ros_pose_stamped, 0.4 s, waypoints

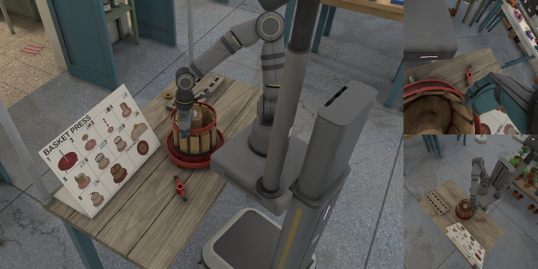R 301 166 186, 21 -32 -92, -47 80 -38, 0, tips 13 34 102, 17 45 103, 4 47 104. Base. Camera -390 820 1108, 49 -52 -70, -73 -69 0
pose: {position: {x: 0.3009, y: 0.1660, z: 0.1861}, orientation: {x: -0.262, y: 0.945, z: -0.184, w: 0.061}}
gripper: {position: 0.0000}
thumb: {thumb_x: 0.0129, thumb_y: 0.0345, thumb_z: 0.1024}
index: {index_x: 0.0173, index_y: 0.0449, index_z: 0.1034}
middle: {middle_x: 0.0041, middle_y: 0.0470, middle_z: 0.1040}
base: {forward: 0.0000, left: 0.0000, turn_left: 0.000}

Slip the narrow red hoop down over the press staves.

pose: {position: {x: 0.3022, y: 0.1645, z: 0.1861}, orientation: {x: -0.231, y: 0.953, z: -0.183, w: 0.073}}
thumb: {thumb_x: 0.0170, thumb_y: 0.0635, thumb_z: 0.0844}
index: {index_x: 0.0167, index_y: 0.0287, index_z: 0.0943}
middle: {middle_x: 0.0039, middle_y: 0.0387, middle_z: 0.0995}
base: {forward: 0.0002, left: 0.0010, turn_left: 0.000}
